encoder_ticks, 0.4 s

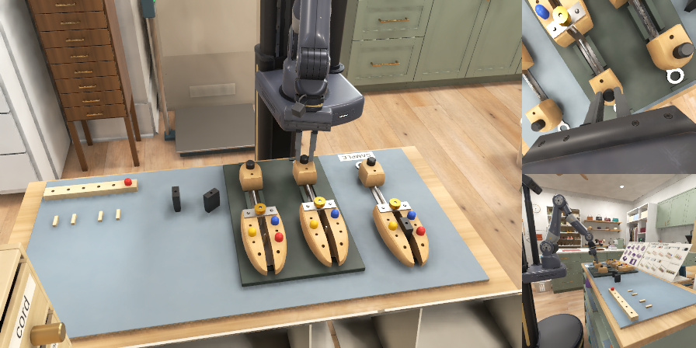R joints 23 23 112 -2 27 3, 420 -156 86, 26 -12 -96, -42 -91 0, 21. Torso joints 541. Base. Camera 1218 -551 766, -72 25 -64, 32 95 1
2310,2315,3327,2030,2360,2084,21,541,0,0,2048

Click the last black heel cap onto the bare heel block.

2311,2309,3323,2033,2376,2081,12,540,0,0,2048
